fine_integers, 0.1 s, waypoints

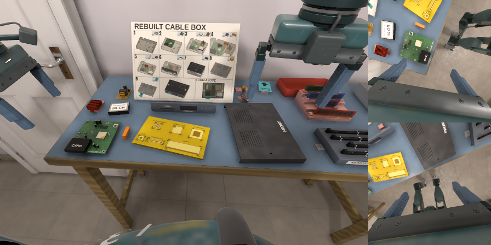R 404 -102 259, 0 0 -100, 0 -100 0, 110. L 337 418 190, 7 -21 -98, -96 -28 0, 110. Base. Camera 109 19 436, 70 17 -69, 23 -97 0
40388,-10182,25941,-31413,20,2,11000,33714,41766,18958,24059,-17959,2674,11000,0,0,0

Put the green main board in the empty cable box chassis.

40381,-10194,25940,-31413,16,5,11000,35766,40703,18002,25942,-15655,1411,11000,-1,0,0
